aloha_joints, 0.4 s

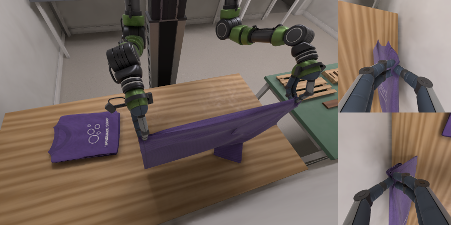R joints 13 14 106 21 -52 158, 686 -312 1206, 50 1 -87, -86 -11 -50, 0, tips 0 -11 145, 12 5 146, -12 6 146. L joints 13 14 105 21 -52 158, 689 313 1205, 50 0 -87, 86 -11 49, 0, tips 0 7 144, 12 -7 146, -12 -7 146. Torso joints 844. Base. Camera 892 -325 1663, -49 22 -84, 29 95 8
[0.227, 0.244, 1.837, 0.363, -0.910, 2.751, 0.00, 0.000, 0.007, 0.144, 0.012, -0.007, 0.146, -0.012, -0.007, 0.146, 0.228, 0.239, 1.847, 0.366, -0.914, 2.752, 0.00, 0.000, -0.011, 0.145, 0.012, 0.005, 0.146, -0.012, 0.006, 0.146, 0.844, 0.000, 0.000, 0.000]

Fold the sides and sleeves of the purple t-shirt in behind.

[0.237, 0.174, 1.872, 0.361, -0.933, 2.739, 0.00, 0.000, -0.023, 0.126, 0.012, 0.018, 0.132, -0.012, 0.017, 0.133, 0.236, 0.169, 1.881, 0.353, -0.933, 2.751, 0.00, 0.000, 0.019, 0.126, 0.012, -0.018, 0.132, -0.012, -0.018, 0.132, 0.844, 0.000, 0.000, 0.000]
